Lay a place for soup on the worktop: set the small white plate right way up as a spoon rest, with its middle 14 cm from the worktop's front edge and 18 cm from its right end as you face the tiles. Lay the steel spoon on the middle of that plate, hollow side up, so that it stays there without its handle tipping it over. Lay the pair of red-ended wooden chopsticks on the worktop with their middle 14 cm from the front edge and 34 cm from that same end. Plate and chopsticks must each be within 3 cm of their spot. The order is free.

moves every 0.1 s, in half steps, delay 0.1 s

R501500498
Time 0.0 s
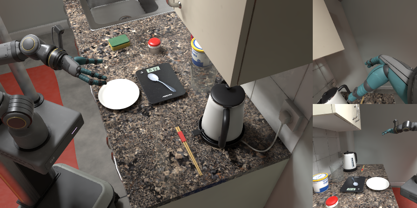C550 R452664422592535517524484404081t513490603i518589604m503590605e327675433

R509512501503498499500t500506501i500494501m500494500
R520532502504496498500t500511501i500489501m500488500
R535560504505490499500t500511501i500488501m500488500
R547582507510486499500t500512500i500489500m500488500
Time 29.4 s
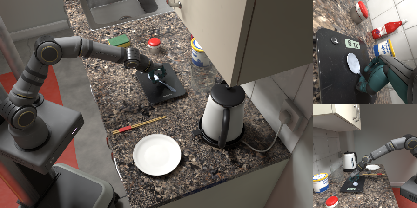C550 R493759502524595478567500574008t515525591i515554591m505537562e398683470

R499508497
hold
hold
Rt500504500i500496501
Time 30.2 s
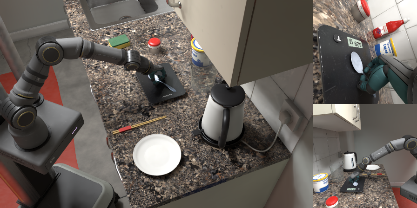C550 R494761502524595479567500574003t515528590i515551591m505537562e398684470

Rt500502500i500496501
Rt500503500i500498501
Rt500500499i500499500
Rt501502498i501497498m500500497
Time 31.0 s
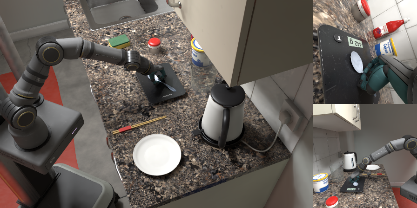C550 R494762502524595479567500574000t515530589i516547590m505537560e398684470

R499482497i500498500m500500497
R499478497t500501500
R501476498i500499499
R501472498
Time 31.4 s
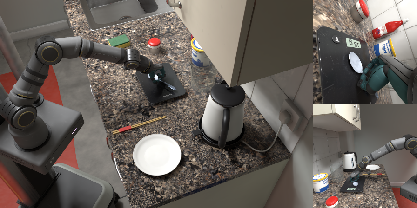C550 R493759502524595478567500574000t515530590i516547591m505537557e397683470

R501468498t500502499i500498499
R499470497
hold
R499492497
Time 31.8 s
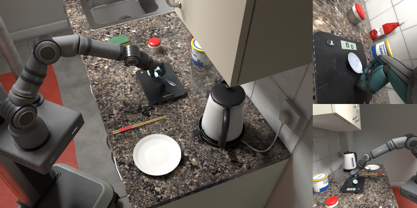C550 R494754502524595478567500574000t515530590i515547591m505537556e396682470

hold
hold
R499498483
R498498464
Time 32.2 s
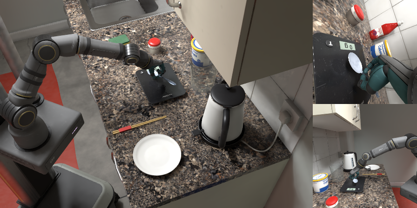C550 R494753502524595478567500574000t515530590i515547591m505537556e396682470

R495496439
R494496420
R492496400
R491496385
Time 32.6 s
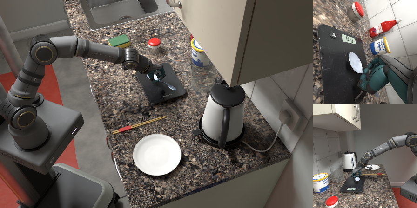C550 R493753493524595478567500574000t515530590i515547591m505537556e395679465

R489498377
R489498375
R490500373
R490500373
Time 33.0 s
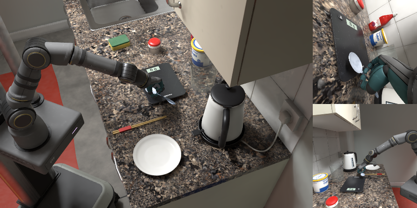C550 R492753472524595479567500574000t515530590i515547591m505537556e394674454

R490502373
R490502373
R491502371
R490504373
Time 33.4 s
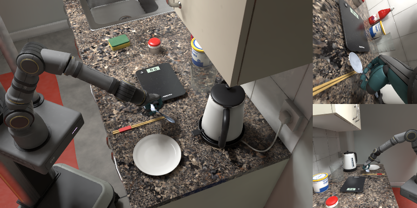C550 R490753450524595479567500575000t515530590i515547591m505537556e394672446

R490506373
R489512377
R491520390
R492530407
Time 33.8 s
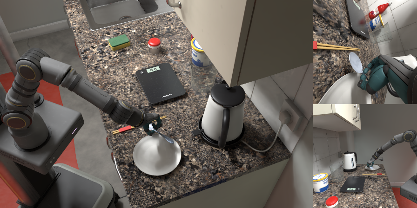C550 R489754427524595479567500575000t515530590i515547591m505537556e396673439

R494532431
R495532450
R496528472
R498526487e509508485
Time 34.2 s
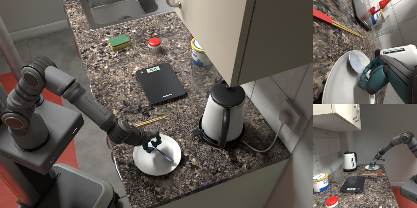C550 R487760413524595479567500575000t515530590i515547591m505537556e401676434

hold
R499508497
hold
hold
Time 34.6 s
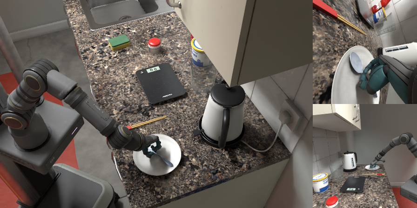C550 R487763411524595479567500575000t515530590i515547591m505537556e402677432

hold
Rt500501500i500499500
Rt500500501i500499500
Rt500499500i500501500
Rt500498500i500502500
Rt500497500i500503500
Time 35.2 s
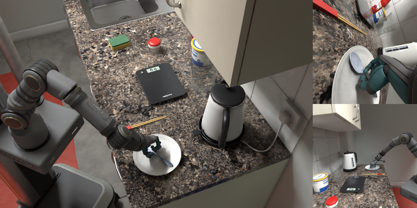C550 R487763411524595478567500574001t515529591i515548592m505537556e402677432

Rt500497500i499503500
Rt500496500i499505500m500500502
Rm500500504
Ri500503500m500500505
